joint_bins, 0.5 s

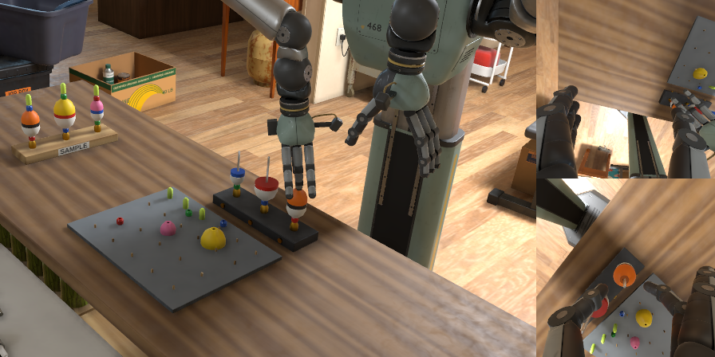R joints 100 26 -111 119 -65 4 145, 405 -55 161, -8 12 -99, 81 59 1, 50, tips 0 -34 145, 23 98 134, 0 33 147, -23 102 129. L joints 132 31 -125 104 -71 32 -113, 527 190 346, 0 0 -100, 0 -100 0, 126, tips 0 76 145, 23 -74 147, 0 -74 147, -23 -74 147. Torso joints 797. Base. Camera 1559 603 844, -75 -47 -46, -57 82 8

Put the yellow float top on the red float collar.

135 151 120 90 125 147 96 127 128 125 128 128 128 128 128 131 128 128 128 128 127 128 128 128 128 128 128 255 128 128 128 128 128 128 128 128 128 128 128 128 129 128 128 128
